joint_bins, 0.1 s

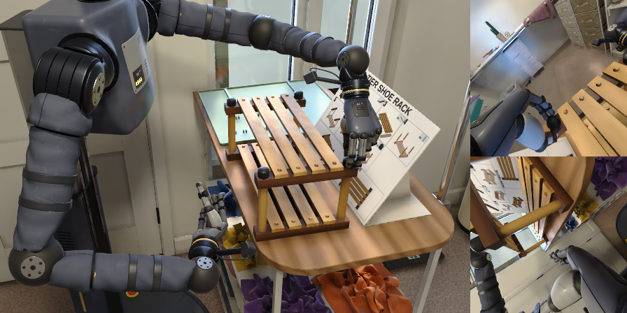R joints -14 31 -14 99 119 -79 55, 290 -99 129, -30 77 56, 24 63 -74, 96, tips 15 -12 123, 21 106 124, 4 106 125, -13 107 122, -28 104 102. L joints 76 17 -76 68 92 -61 -32, 610 -25 203, 0 0 -100, -22 97 0, 24, tips 15 -27 124, 24 -67 126, 7 -65 126, -10 -43 56, -22 -42 51. Torso joints 817. Base. Camera 461 -967 806, -11 83 -55, 99 12 -1

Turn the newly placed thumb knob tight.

128 128 128 128 128 128 128 255 128 128 128 128 128 128 128 128 128 128 128 128 128 128 128 128 128 128 128 128 128 128 88 128 129 128 128 127 128 128 126 128 128 129 130 127 129 129 128 128 128 128
